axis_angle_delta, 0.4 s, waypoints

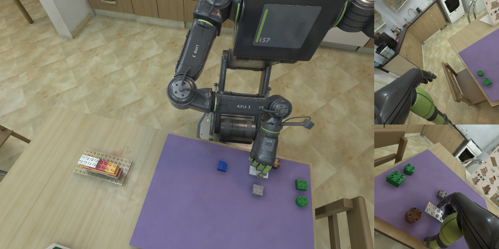R 438 -9 28, 0 -1 -100, 99 -15 0, 52, tips 15 1 124, 15 93 125, 6 44 74, -10 40 66, -22 39 60. L 446 286 304, 0 -1 -100, -100 0 0, 96, tips 15 12 123, 21 -106 124, 4 -106 125, -13 -107 122, -28 -104 102. Base. Camera 746 -232 738, -53 -7 -85, -11 99 -1

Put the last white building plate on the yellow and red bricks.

right position: 1.4 -0.2 2.4; rotation: 0.73 -0.54 0.42 0.1; gripper: 3.0; thumb: 0.0 1.5 -1.7; index: 0.1 -1.8 -1.7; middle: 0.0 0.0 -0.1; ring: 0.0 0.0 0.0; little: 0.0 0.0 0.0
left position: 0.0 0.0 0.0; rotation: 1.00 0.02 -0.04 0.1
